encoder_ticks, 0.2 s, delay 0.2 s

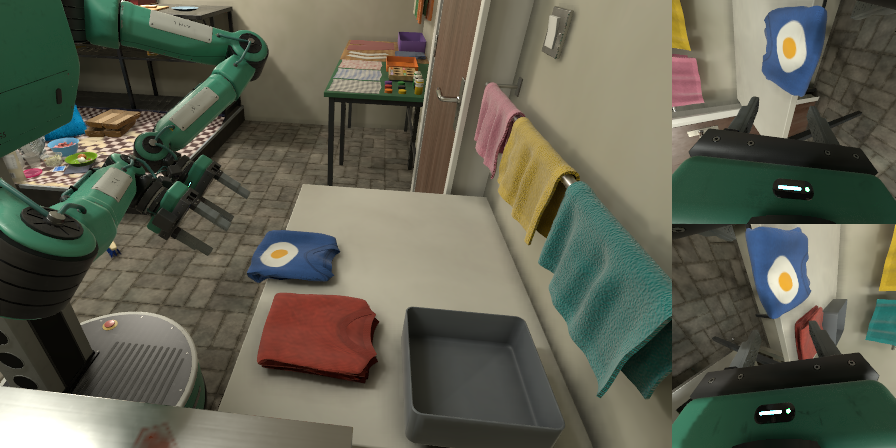R joints 66 20 -113 124 3 -101 22, 465 -36 93, 81 0 -58, 58 0 81, 72. L joints 75 26 -124 128 2 -97 31, 472 84 98, 83 0 -56, -56 1 -83, 72. Torso joints 684. Base. Camera 769 -676 571, -7 83 -55, 99 10 3
2794,2275,757,3454,2077,894,2301,72,2899,2339,637,3509,2074,942,2395,72,684,0,0,2048

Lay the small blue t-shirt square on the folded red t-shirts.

2794,2276,757,3455,2076,894,2302,72,2898,2338,638,3508,2074,943,2395,72,684,0,3,2048
